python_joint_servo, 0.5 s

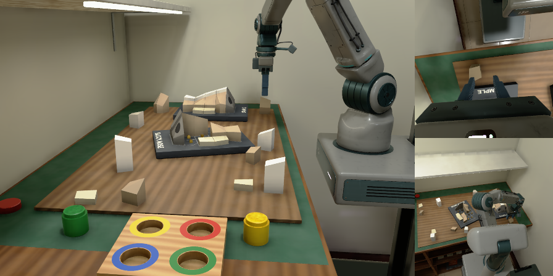R joints -34 34 -91 125 39 63 102, 344 -225 95, -1 1 -100, 1 100 1, 42. Torso joints 390. Base. Camera 372 1103 334, 13 -95 -30, -99 -13 0
arm.servo_j([-0.586, 0.593, -1.588, 2.181, 0.679, 1.093, 1.788])
arm.gripper.move(0.042)
torso.move(0.390)
base.move(0.000, 0.000, 0.000)

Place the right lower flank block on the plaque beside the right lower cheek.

arm.servo_j([-0.498, 0.587, -1.554, 2.173, 0.680, 1.073, 1.749])
